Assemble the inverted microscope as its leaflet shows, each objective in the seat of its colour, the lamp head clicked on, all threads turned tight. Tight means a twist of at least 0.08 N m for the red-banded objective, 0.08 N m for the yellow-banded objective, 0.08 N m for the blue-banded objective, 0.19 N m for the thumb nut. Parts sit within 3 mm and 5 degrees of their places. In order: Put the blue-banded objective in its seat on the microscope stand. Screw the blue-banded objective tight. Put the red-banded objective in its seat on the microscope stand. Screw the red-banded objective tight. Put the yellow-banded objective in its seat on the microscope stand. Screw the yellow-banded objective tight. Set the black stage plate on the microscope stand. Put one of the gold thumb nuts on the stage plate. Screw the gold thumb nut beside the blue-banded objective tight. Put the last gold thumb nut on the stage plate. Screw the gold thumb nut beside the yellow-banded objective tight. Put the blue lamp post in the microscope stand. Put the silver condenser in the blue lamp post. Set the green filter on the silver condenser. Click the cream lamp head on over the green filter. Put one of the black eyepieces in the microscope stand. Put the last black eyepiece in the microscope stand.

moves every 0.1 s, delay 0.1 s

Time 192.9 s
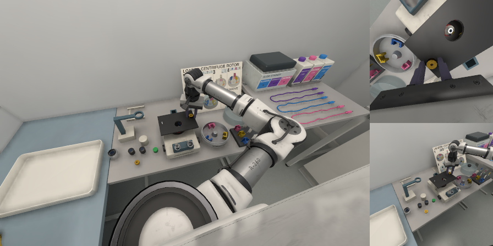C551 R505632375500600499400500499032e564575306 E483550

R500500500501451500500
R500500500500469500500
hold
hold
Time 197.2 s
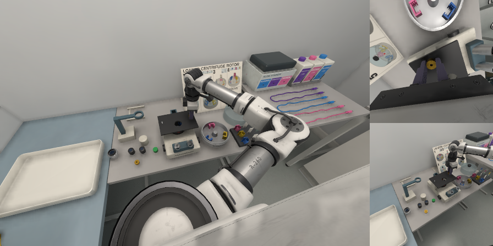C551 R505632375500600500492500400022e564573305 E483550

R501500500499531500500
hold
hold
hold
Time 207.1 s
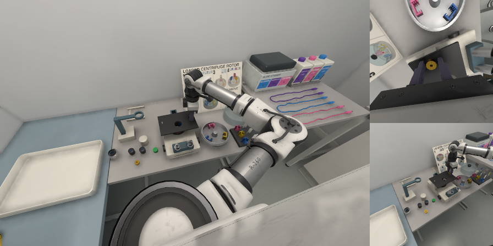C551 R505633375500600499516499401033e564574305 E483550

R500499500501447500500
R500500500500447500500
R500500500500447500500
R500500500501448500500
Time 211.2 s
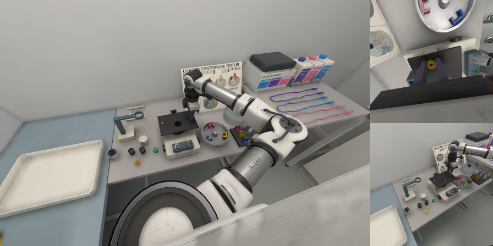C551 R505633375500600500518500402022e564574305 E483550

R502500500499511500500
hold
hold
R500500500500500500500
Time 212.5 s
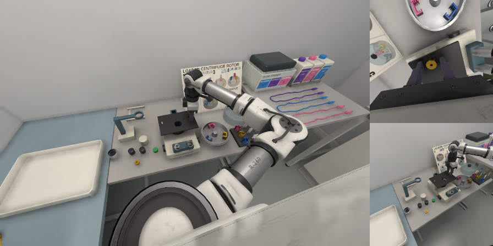C551 R505633375500600500506500400044e564574305 E483550

hold
R501494500
R501487499
R492482493500497499500
R480481486500492499500
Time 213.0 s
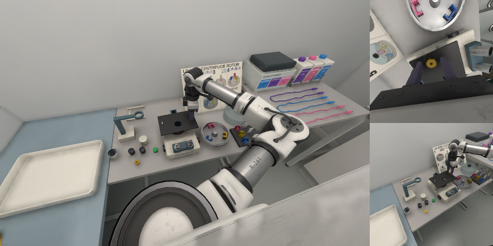C551 R505630375500600500506500400044e564572305 E483550

R469482478500486500500
R461486472500481500500
R456489468500477500500
R454492468500475500500
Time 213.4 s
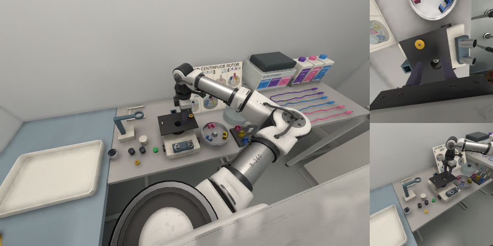C551 R490622364500600500530500405044e561567309 E483550

R454496468499474500500e485502518
R454501468499473501500
R456509469500473501500
R457516470500472500500
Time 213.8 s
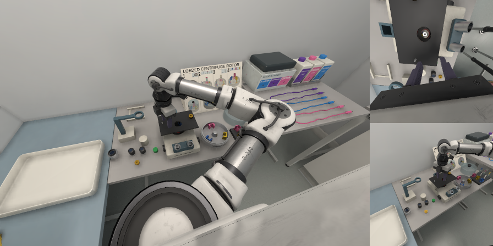C551 R470621350500600500564500424044e553568317 E483550

R460524472500472500500
R463531474500472501500
R464533473499473501500
R464532472500474500500
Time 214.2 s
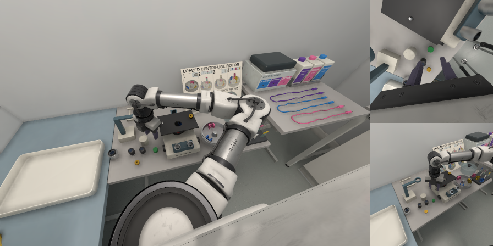C551 R453633338500600500590500457044e541574326 E483550

R465532472500475500500
R466533472500477501500e466522517
R471532476500481501500
R479531483500485501500
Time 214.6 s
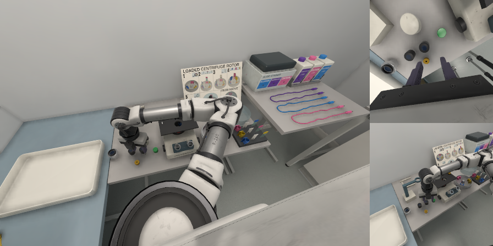C551 R440645327500600500599500488044e530580333 E483550

R489526491500490500500
R495519496500493500500
R498510499
hold
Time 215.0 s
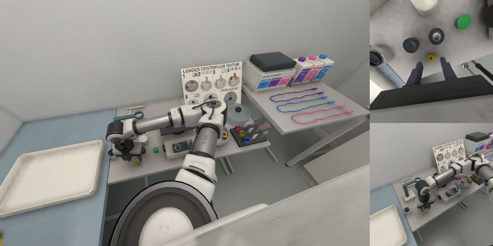C551 R434656322500600500600500506044e523586335 E483550

R500501500
hold
hold
R500505500
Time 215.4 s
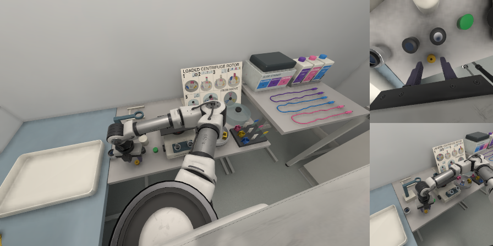C551 R434658322500600500600500506044e523586335 E483550

R499511500
R499514500
R500514500
R500512500
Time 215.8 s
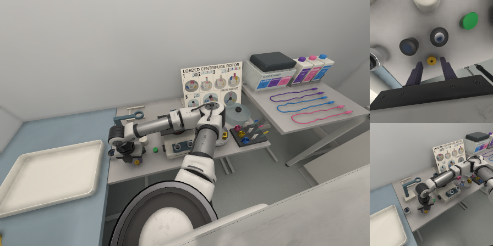C551 R433662322500600500600500506044e522589335 E483550

R500509500
hold
hold
R500500500
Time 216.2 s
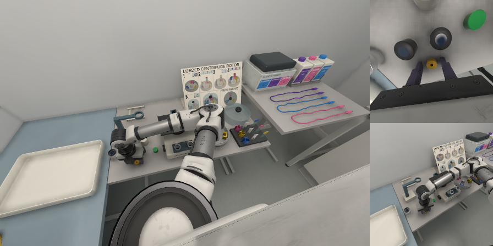C551 R433665322500600500600500506044e522590335 E483550

hold
R500500500500500500460
R500500500500500500460
R500500500500500500460
hold
R500500500500500500464
hold
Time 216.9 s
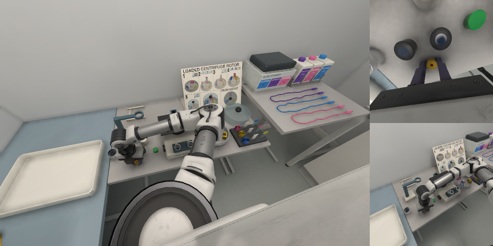C551 R433665322500600500600500506023e522590335 E483550

hold
R501493500500498500500
R501484501500497500500
R505470506500492500500
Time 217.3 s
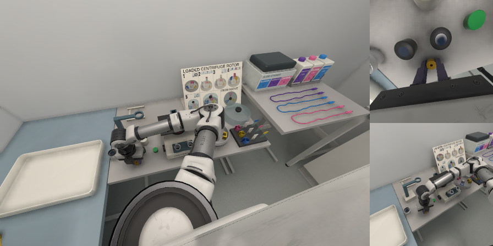C551 R433664322500600500600500507022e522589335 E483550

R511457511500486500500
R515454515500483499500
R516457518500482499500
R517461520500481500500
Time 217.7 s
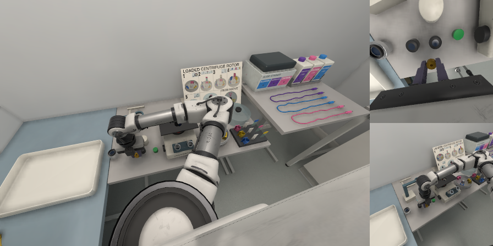C551 R438646327501600500596499528022e529576333 E483550

R517464521500481500500e520484490
R517467522500481500500
R517469523500481500500
R518471524500481500500
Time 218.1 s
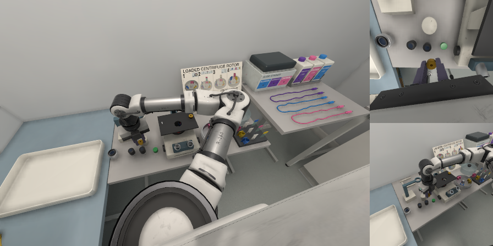C551 R446630337500600500584500554022e537569329 E483550

R520472526500481500500
R522476530500481500500
R524482533500481500500
R526495536500481500500
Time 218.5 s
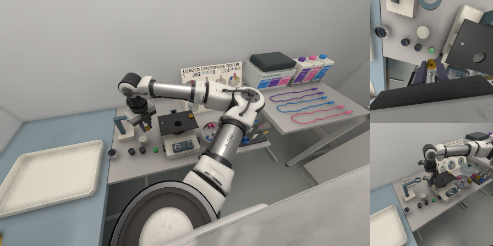C551 R455619349500600500566500575022e543566325 E483550

R528508538500482500500
R523517531501485500500
R515520520501489500500
R507517510501494499500
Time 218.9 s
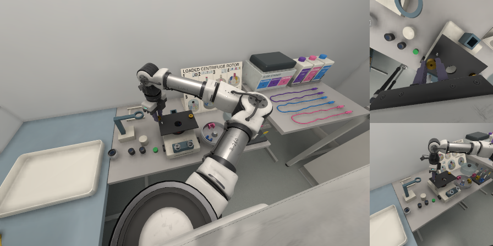C551 R464622362500600499547501588022e546569323 E483550

R502512503
hold
R499502500
hold
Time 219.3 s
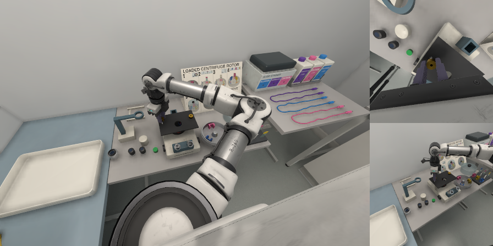C551 R466627364501600500543500590022e546571323 E483550

R500500500
hold
R500502500
R499505500
R499506500
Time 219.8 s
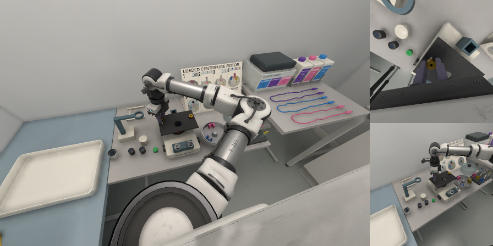C551 R466628364501600500543500590022e546572323 E483550

R500505500
hold
R500501500
hold
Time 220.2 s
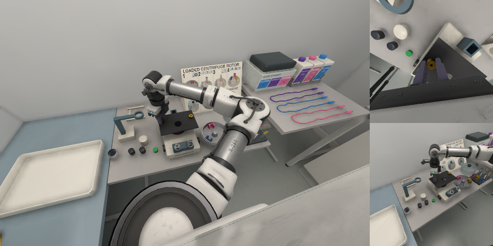C551 R466630364501600500543500590022e546572323 E483550

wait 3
R500500500
R500502500
R500503500
R500503500
R500502500
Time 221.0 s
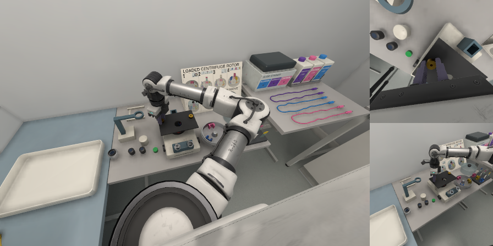C551 R466631364501600500543500590022e546573323 E483550

R500502500
R500503500
R500503500
R500502500500501501500
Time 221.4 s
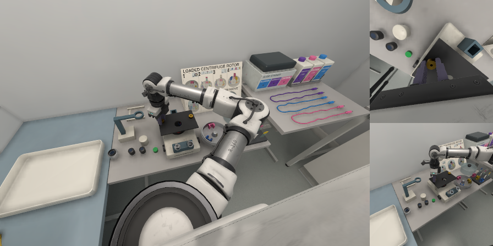C551 R466632364501600500543500590022e546574323 E483550

R500502500500518501500
R501502500500540500500e500504500
R501502500500552500500
R501502499500555500500
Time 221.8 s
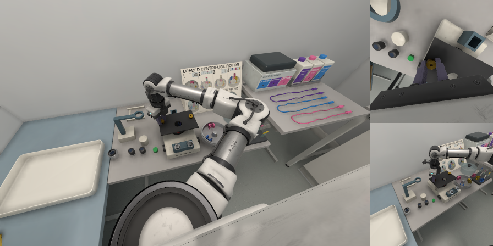C551 R466632364500600500566500575022e546574323 E483550

R501502499499555500500
R501502499499555500500
R501502499499555500500
R500502499499555500500e500500500
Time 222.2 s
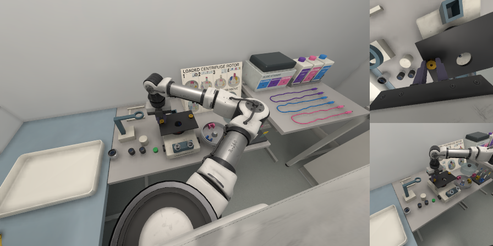C551 R466632364500600500600500504022e547574323 E483550

R500502499499555500500
R500502499499555500500e500501500
R500502499499556500500
R500502499499556500500e500501500
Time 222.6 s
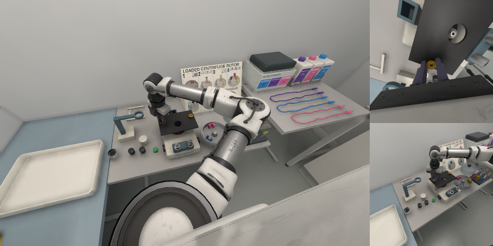C551 R466632364500600500572500430022e547573323 E483550

R500502499499555500500
R500502499499553500500
R500502500499537500500e499502501
R500502500499516500500
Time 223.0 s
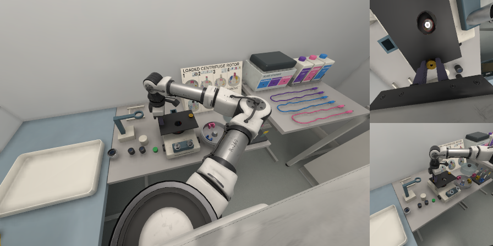C551 R466631364501600500492500400022e547572323 E483550

hold
hold
R500500500500500500500
hold
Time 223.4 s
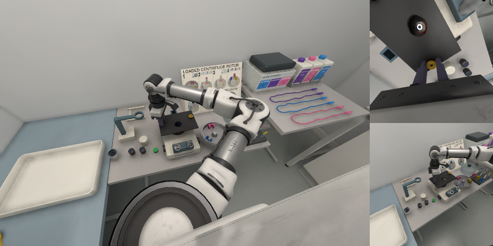C551 R466633364501600500485500401022e547573323 E483550

hold
hold
R500500500500500500510
hold
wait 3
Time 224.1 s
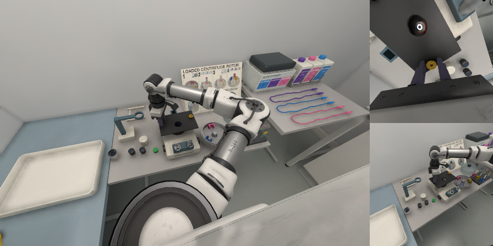C551 R466633364501600500485500401032e547573323 E483550

R500501500500485500500
R500501500500463500500
R500501500500449500500
R500501500500445500500
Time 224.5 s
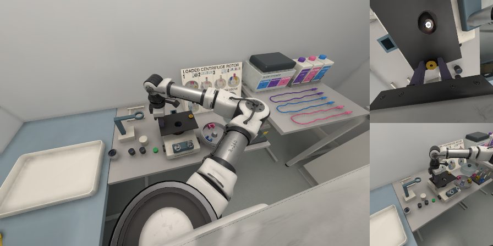C551 R466633364501600500521500402032e547573323 E483550

R500500500500444500500
R500500500500444500500
R500500500500444500500
R500500500500445500500e500503500
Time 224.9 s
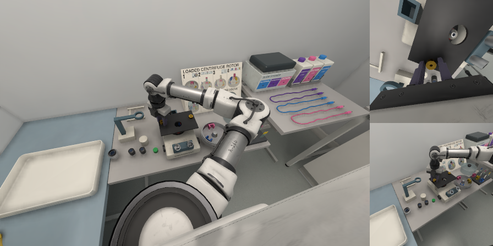C551 R466633364501600500591499459032e547573323 E483550

R500499500500445500500
R499499500500444500500
R500500500500444501500
R500500500500444501500
